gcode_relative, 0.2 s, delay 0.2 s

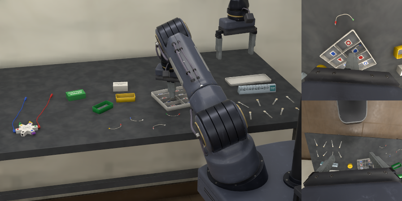R 443 -46 266, 0 0 -100, 0 100 0, 110. L 668 87 38, 14 -11 -98, 62 78 0, 0. Camera -953 762 856, 85 -31 -43, -35 -94 -1

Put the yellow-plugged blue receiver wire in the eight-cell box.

T2 G91 G1 X-1.3 Y-1.6 Z-4.3
